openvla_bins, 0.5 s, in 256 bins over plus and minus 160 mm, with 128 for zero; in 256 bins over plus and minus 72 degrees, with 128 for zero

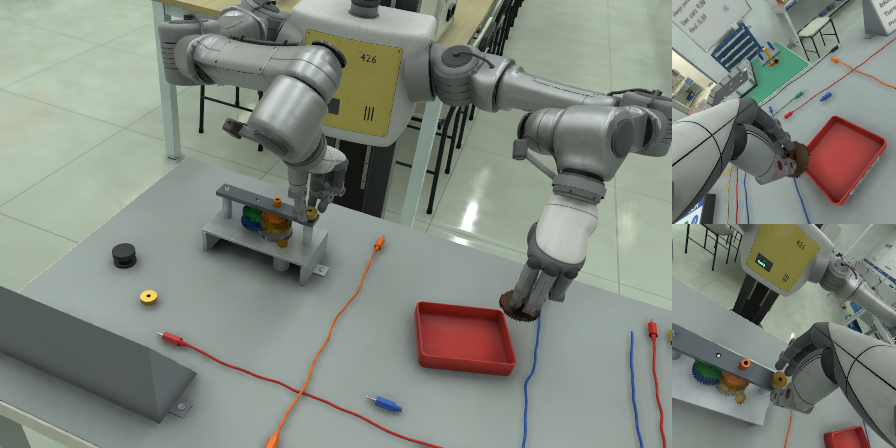R -41 -25 883, -10 79 61, 50 -49 72, 28, tips 15 29 134, 26 72 135, 7 72 135, -11 44 71. L 262 100 770, -11 78 61, 36 -54 76, 9, tips 16 -36 134, 26 -63 136, 7 -61 136, -11 -46 63. Camera 648, 11 -79 -61

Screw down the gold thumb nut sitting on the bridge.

128 128 128 128 128 128 48 129 132 128 128 125 128 128 125 128 128 128 128 128 128 128 128 128 128 0 128 128 128 128 128 128 128 128 128 128 128 128
